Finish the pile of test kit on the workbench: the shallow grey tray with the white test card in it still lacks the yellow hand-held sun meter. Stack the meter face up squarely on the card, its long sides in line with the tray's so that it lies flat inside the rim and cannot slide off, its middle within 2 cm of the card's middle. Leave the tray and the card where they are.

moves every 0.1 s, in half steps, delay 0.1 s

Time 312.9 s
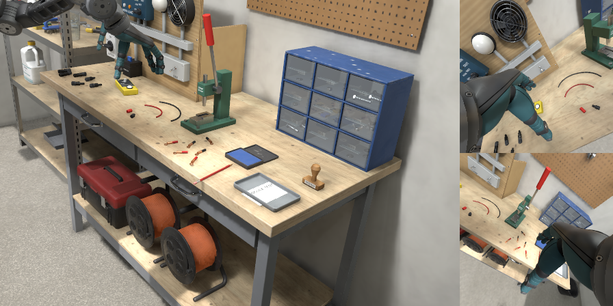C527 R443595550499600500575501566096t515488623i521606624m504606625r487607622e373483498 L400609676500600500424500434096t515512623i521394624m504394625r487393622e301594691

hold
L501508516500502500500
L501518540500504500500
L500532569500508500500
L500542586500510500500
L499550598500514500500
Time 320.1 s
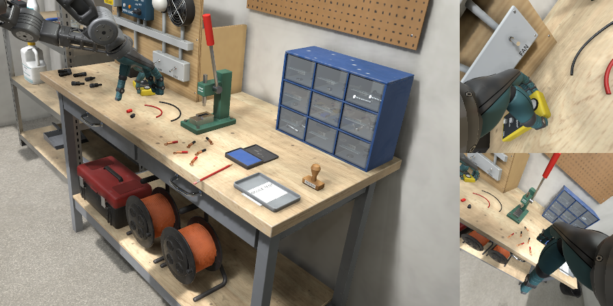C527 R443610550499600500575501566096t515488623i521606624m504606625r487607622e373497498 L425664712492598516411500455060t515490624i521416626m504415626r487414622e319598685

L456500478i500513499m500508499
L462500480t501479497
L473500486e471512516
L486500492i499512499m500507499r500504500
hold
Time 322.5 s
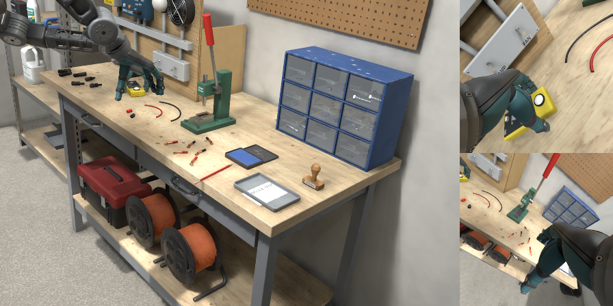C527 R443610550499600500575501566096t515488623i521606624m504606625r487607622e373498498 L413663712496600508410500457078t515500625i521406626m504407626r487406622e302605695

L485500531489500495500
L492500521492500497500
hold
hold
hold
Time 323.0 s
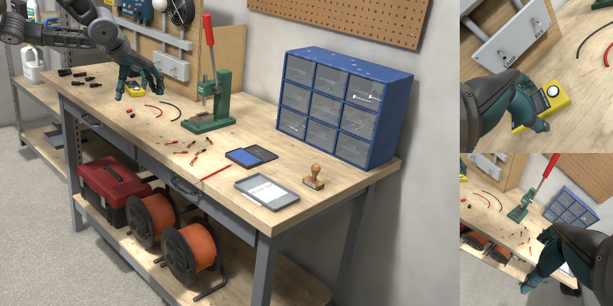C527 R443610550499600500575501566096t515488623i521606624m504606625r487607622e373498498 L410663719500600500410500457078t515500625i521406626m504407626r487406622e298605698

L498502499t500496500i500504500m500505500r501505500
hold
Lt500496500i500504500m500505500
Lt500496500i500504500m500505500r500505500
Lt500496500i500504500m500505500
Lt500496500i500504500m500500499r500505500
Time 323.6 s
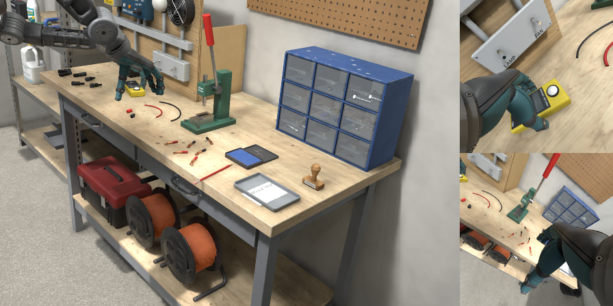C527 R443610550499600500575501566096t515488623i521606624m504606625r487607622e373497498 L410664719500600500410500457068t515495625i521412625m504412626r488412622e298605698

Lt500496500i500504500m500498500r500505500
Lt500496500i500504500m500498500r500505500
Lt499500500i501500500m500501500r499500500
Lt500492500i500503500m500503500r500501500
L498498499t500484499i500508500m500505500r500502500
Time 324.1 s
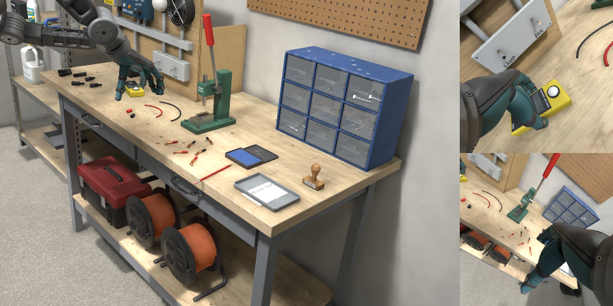C527 R443610550499600500575501566096t515488623i521606624m504606625r487607622e373497498 L410664719500600500410500457063t516493625i521416625m504413625r488417622e298605698

L497482493t501479498i500511499m500506499
L496464482500498500500r500503499
L493450468501492498500t500479497i500513499m500507499
L489448450500484500500m500506499r500504500
L483460431502476501500e489512495
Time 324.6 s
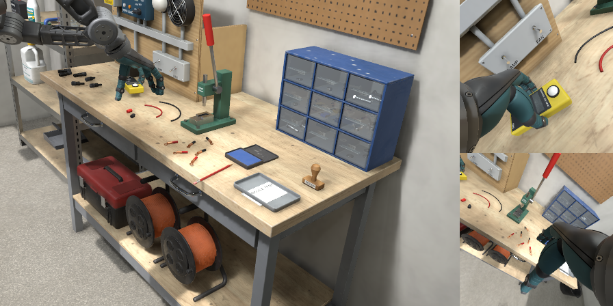C527 R443610550499600500575501566096t515488623i521606624m504606625r487607622e373497498 L409658716500600500411500455059t516490625i521416625m504416625r487416621e296605699

L481474420502470501500e494518484
L479488416500466500500e499524474
L480496419500466500500
L482500426500472500500
L485500432499476502500
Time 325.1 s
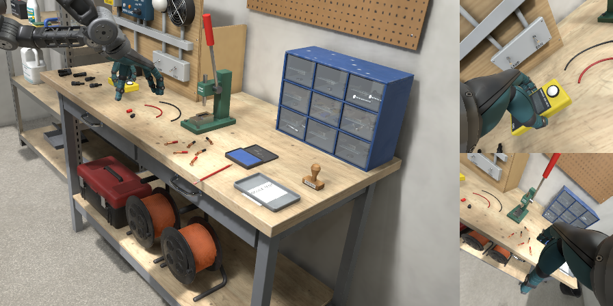C527 R443610550499600500575501566096t515488623i521606624m504606625r487607622e373497498 L404652696500600501425501434059t516490624i521416625m504416625r487416622e294611694

L487498443499482502500
L490498456500488500500
L493500475500494500500
L497500490
hold
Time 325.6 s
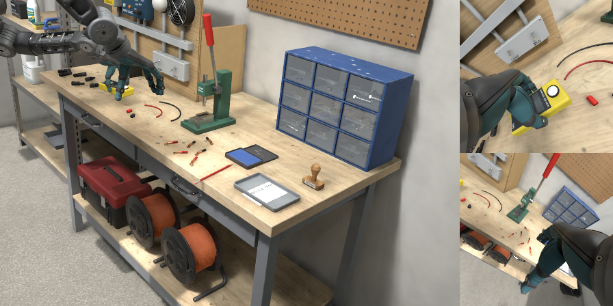C527 R443610550499600500575501566096t515488623i521606624m504606625r487607622e373497498 L400652683500600500435500424059t516490624i521416625m504416625r487416622e296615688

hold
hold
B500497500
B500492499
B500485498
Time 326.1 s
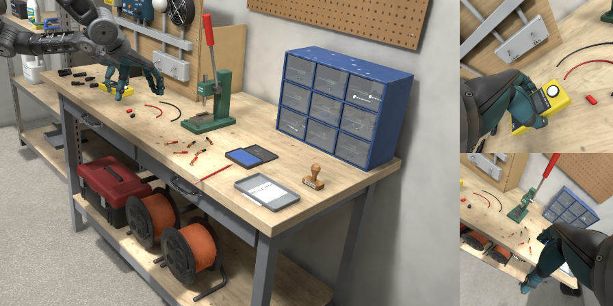C527 R443610550499600500575501566096t515488623i521606624m504606625r487607622e373497498 L401652683500600500435500424059t516490624i521416625m504416625r487416622e296615687

B500478497
B500471496
B500466496
B500460495
Lt499479498i499513499r501504499 B501455494
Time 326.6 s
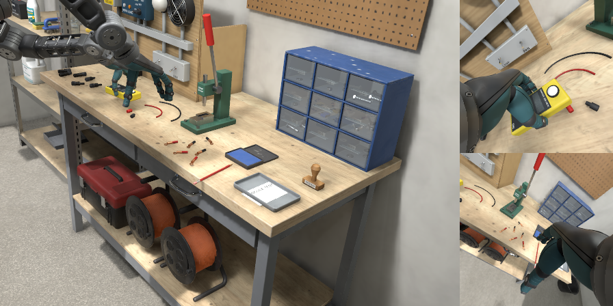C527 R451610538499600500576501565096t515488623i521606624m504606625r487607622e380497489 L411652671500600500434500424059t516490624i521416625m504416625r487416622e305615679

B501449493
B501445493
B501440493
B502436492
B502432491
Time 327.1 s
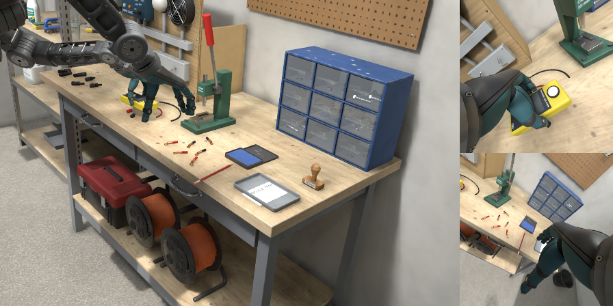C527 R468610514499600500578501563096t515488623i521606624m504606625r487607622e395497467 L431652648500600500433500426059t515490625i520417625m504416625r488417621e324615659

B503429491
B504427491
B504425490
B504423490
B505422490
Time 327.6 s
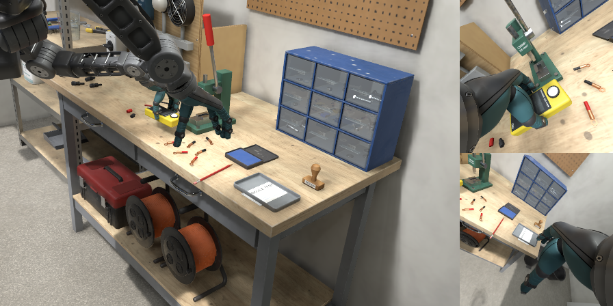C527 R491610481499600500580501560096t515488623i521606624m504606625r487607622e416497437 L458652617500600500430500428059t515490625i520417625m504416625r488417621e351615631

B506422490
B506422490
B507423490
B508424490
B508425490
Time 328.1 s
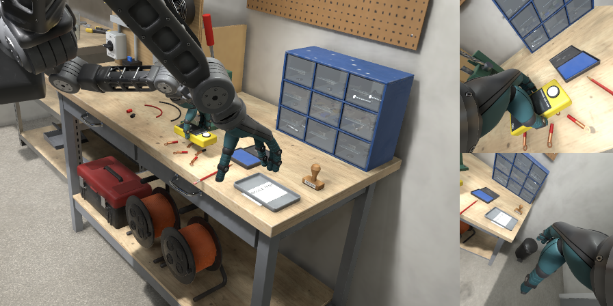C527 R515610445499600500582501557096t515488623i521606624m504606625r487607622e438497404 L487652582500600500428500431059t515490625i520417625m504416625r488417621e381615601

B508427491
B508431491
B508434492
B508438492
B508442493
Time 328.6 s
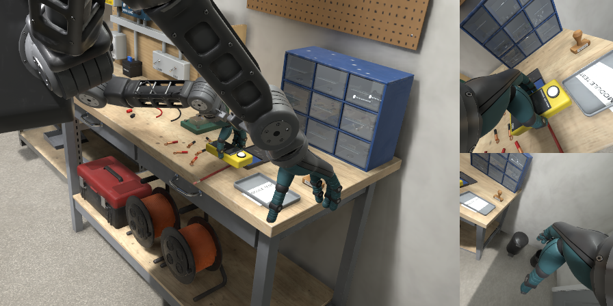C527 R537610414499600500584501555096t515488623i521606624m504606625r487607622e459497375 L513652551500600500426500433059t515490625i520417625m504416625r488417621e408615573

B507447493
B507451494
B507456494
B506462495
R499500502 B505468496
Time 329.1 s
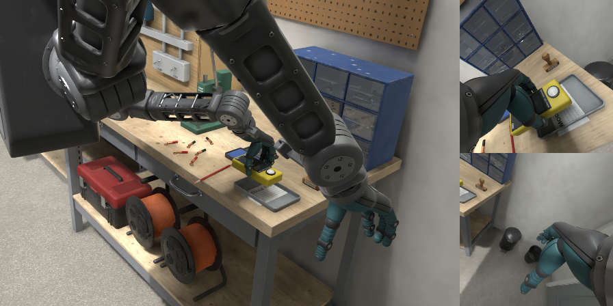C527 R553610391499600500585501553096t515488623i521606624m504606625r487607622e475497353 L533652529500600500424500435059t515490625i520417625m504416625r488417621e428615552

B504475497
B503481497
B502487498
B502493499
hold
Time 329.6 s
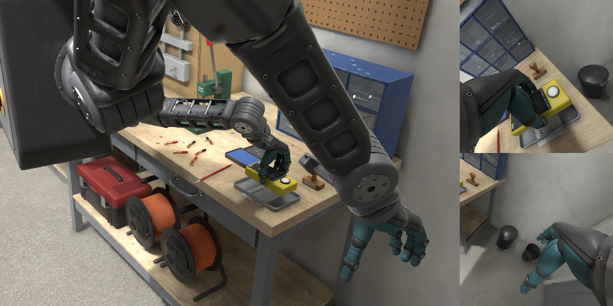C527 R559610381499600500585501552096t515488623i521606624m504606625r487607622e481497343 L540652520500600500423500436059t515490625i520417625m504416625r488417621e438615542

hold
hold
hold
hold
hold
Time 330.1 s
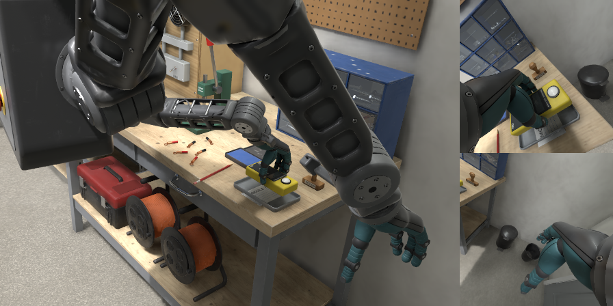C527 R559610382499600500585501552096t515488623i521606624m504606625r487607622e482497342 L540652520500600500423500436059t515490625i520417625m504416625r488417621e438615542

L499502502
L496516509
L492534519
L489544519
L492544514
L496534505
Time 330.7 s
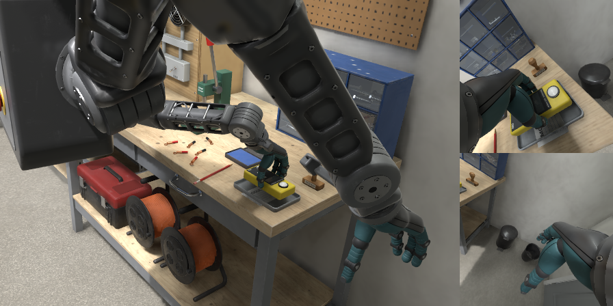C527 R559610381499600500585501552096t515488623i521606624m504606625r487607622e482497342 L539658523500600500423500436059t515490625i520417625m504416625r488417621e435616543

L499524502
L500512500
hold
hold
Lt500489499i500506500m500502500r500502500
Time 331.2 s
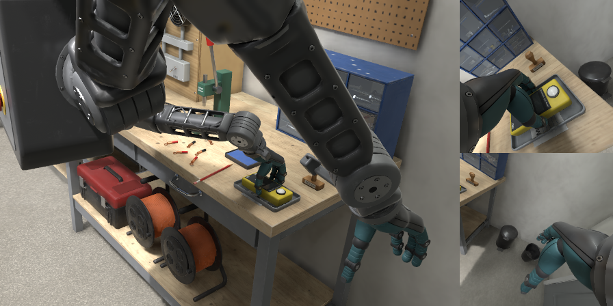C527 R559610381499600500585501552096t515488623i521606624m504606625r487607622e482497342 L539663523500600500423500436059t515490625i520417625m504416625r488417621e434617542

L498498499t500501500i500501500m500501500r500501500
L498486499t500502500i500498500m500498500r500498500
L500470500t500504500i500496500m500496500r500495500
L502448501t500506500i500492500m500492500r500492500
L498432499t500506500i500494500m500494500e512486514
L490422490t500503500e511484515
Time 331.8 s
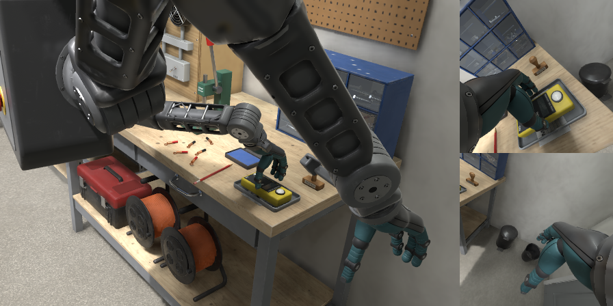C527 R559610381499600500585501552096t515488623i521606624m504606625r487607622e482497342 L538655523500600500423500436072t515497625i520410626m504410625r488410622e434616543

L481420482e508488513
L470430473t500499500i501500500e503494507
L465442470
L465454473
L472466477
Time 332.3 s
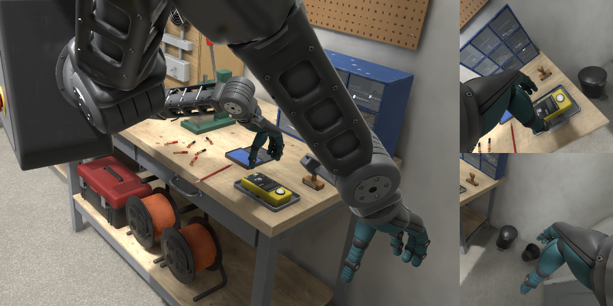C527 R559610381499600500585501552096t515488623i521606624m504606625r487607622e482497342 L532638518500600500423500436075t515498625i521409626m504408625r488408621e436614546

L485480487
hold
hold
L500500500
hold
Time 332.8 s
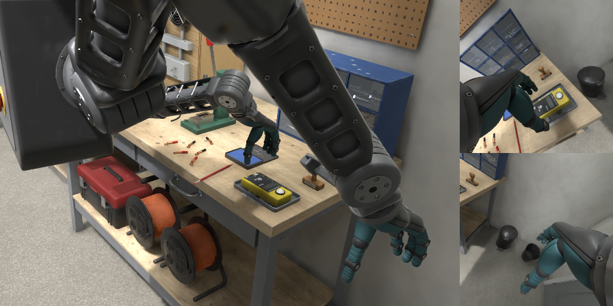C527 R559610381499600500585501552096t515488623i521606624m504606625r487607622e482497342 L529634515500600500423500436074t515498625i521409626m504408625r488408621e435614545

hold
hold
hold
hold
hold
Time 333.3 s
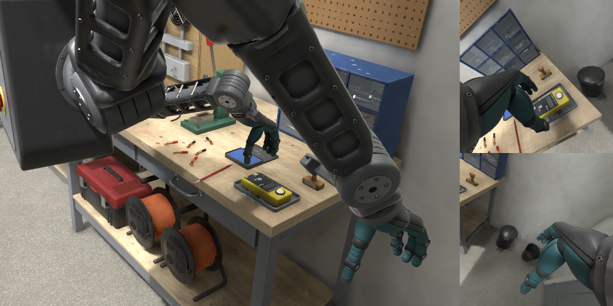C527 R559610381499600500585501552096t515488623i521606624m504606625r487607622e482497342 L529634515500600500423500436074t515498625i521409626m504408625r488408621e435614545

done
